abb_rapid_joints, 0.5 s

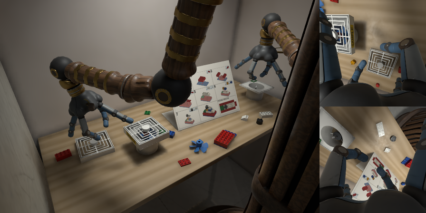R joints 16 -11 15 118 3 -107 -119, 390 -440 969, 0 0 -100, 0 100 0, 42, tips 0 -31 163, 146 0 157, 0 31 163, -146 0 157. L joints 1 11 30 85 2 -113 -71, 496 400 907, -22 -27 -94, -75 66 -1, 65, tips 0 42 175, 140 0 163, 1 -42 175, -146 0 157. Torso joints 638. Base. Camera -222 566 1432, 73 -46 -51, -54 -84 -2
T_ROB_R: MoveAbsJ [15.7,-10.8,14.7,117.9,2.9,-107.3,-119.3], vmax, fine, tool0;
T_ROB_R: g_MoveTo 41.6;
T_ROB_R: Set_thumb [0.0,-30.7,162.6];
T_ROB_R: Set_index [146.1,0.1,157.4];
T_ROB_R: Set_middle [-0.1,30.5,162.8];
T_ROB_R: Set_ring [-146.1,0.1,157.4];
T_ROB_L: MoveAbsJ [0.8,10.9,30.3,85.0,1.6,-113.4,-70.6], vmax, fine, tool0;
T_ROB_L: g_MoveTo 65.0;
T_ROB_L: Set_thumb [0.0,42.2,174.8];
T_ROB_L: Set_index [140.0,0.0,162.8];
T_ROB_L: Set_middle [0.5,-42.5,175.4];
T_ROB_L: Set_ring [-145.9,0.0,157.3];
Set_torso [638.1];
Set_base [0.0,0.0,0.0];

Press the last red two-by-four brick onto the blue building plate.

T_ROB_R: MoveAbsJ [15.7,-11.0,14.8,118.0,2.9,-107.3,-119.4], vmax, fine, tool0;
T_ROB_R: g_MoveTo 41.9;
T_ROB_R: Set_thumb [0.0,-30.8,163.2];
T_ROB_R: Set_index [145.8,0.1,157.7];
T_ROB_R: Set_middle [-0.1,30.8,162.9];
T_ROB_R: Set_ring [-145.9,0.1,157.7];
T_ROB_L: MoveAbsJ [7.4,21.5,36.5,67.4,-3.6,-105.2,-65.7], vmax, fine, tool0;
T_ROB_L: g_MoveTo 65.1;
T_ROB_L: Set_thumb [0.0,42.3,174.8];
T_ROB_L: Set_index [145.6,0.0,157.1];
T_ROB_L: Set_middle [0.5,-42.6,175.6];
T_ROB_L: Set_ring [-145.7,0.0,158.1];
Set_base [-0.1,-0.1,0.0];
